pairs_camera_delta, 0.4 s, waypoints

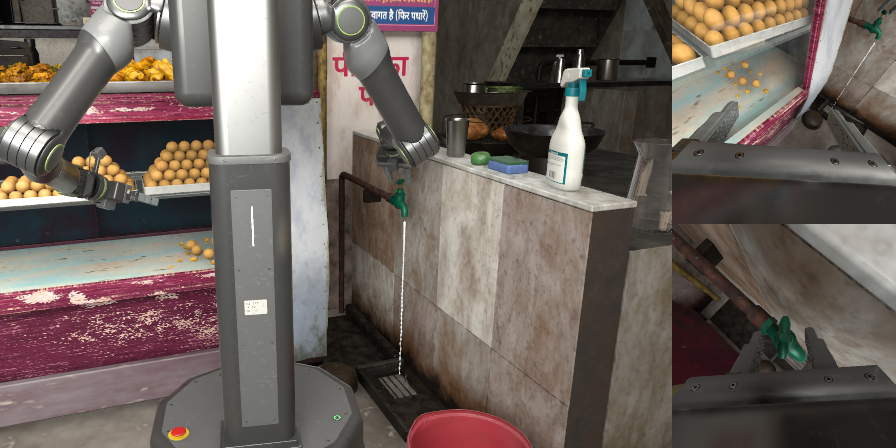R 207 -145 1920, 23 65 73, 92 10 -37, 50. L -528 -65 1583, 48 19 86, 86 10 -50, 110. Camera 1107, 0 -96 -27

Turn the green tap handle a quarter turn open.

R: position x=-38 y=-40 z=-57 | L: position x=+0 y=+0 z=-1 rotation rx=+0.0 ry=+0.0 rz=+0.1
